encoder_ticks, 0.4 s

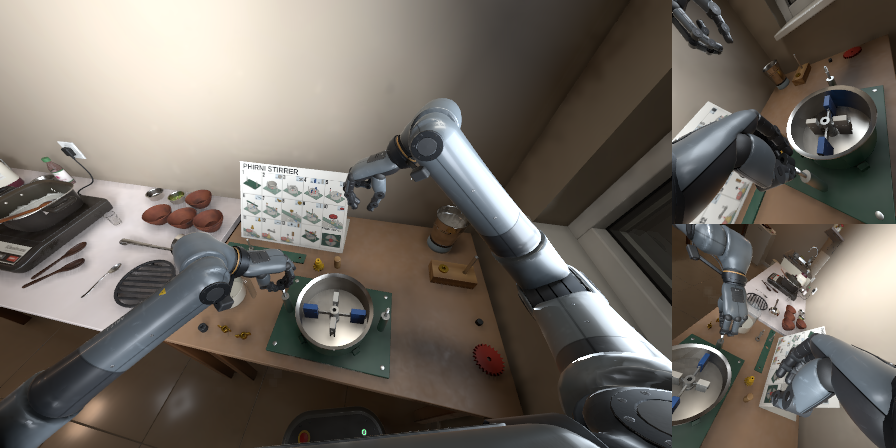R joints 40 43 -18 120 74 -91 -6, 529 -99 353, 0 0 -100, 43 90 0, 19, tips 17 29 124, 25 65 125, 6 65 125, -13 40 67. L joints 6 54 -27 137 56 -64 -6, 428 114 184, 2 -5 -100, -49 87 -5, 13, tips 17 -32 124, 25 -60 125, 6 -62 125, -13 -42 57. Torso joints 706. Base. Head -4 46. Camera 131 -6 702, 69 -5 -72, -7 -100 0
2498,2533,1845,3411,2895,1014,1982,19,17,29,124,25,65,125,6,65,125,-13,40,67,2112,2660,1745,3611,2686,1317,1976,13,17,-32,124,25,-60,125,6,-62,125,-13,-42,57,706,0,0,2048,2001,2571

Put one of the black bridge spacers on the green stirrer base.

2498,2533,1845,3411,2895,1014,1982,19,16,29,123,25,65,125,6,65,125,-13,40,67,2105,2655,1735,3593,2678,1334,1959,0,18,-45,120,25,-55,123,6,-55,123,-13,-41,57,706,0,0,2048,2000,2571
